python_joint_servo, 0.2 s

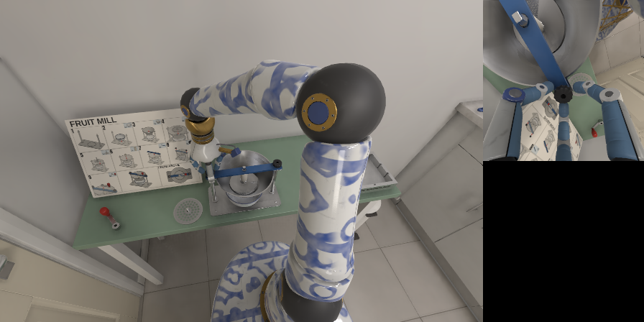R joints 18 21 49 108 -18 59 -85, 439 158 1005, -1 0 -100, -55 83 0, 36, tips 0 -26 147, 22 13 146, -22 13 147. Torso joints 528. Base. Head -11 50. Camera 15 137 1548, 63 -12 -77, -19 -98 0
arm.servo_j([0.310, 0.366, 0.852, 1.890, -0.314, 1.038, -1.481])
arm.gripper.move(0.036)
arm.move_thumb(0.000, -0.026, 0.147)
arm.move_index(0.022, 0.013, 0.146)
arm.move_middle(-0.022, 0.013, 0.147)
torso.move(0.528)
base.move(0.000, 0.000, 0.000)
head.move(-0.190, 0.873)

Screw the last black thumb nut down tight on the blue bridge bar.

arm.servo_j([0.379, 0.395, 0.949, 1.893, -0.371, 1.051, -1.892])
arm.move_index(0.022, 0.012, 0.146)
arm.move_middle(-0.022, 0.014, 0.147)
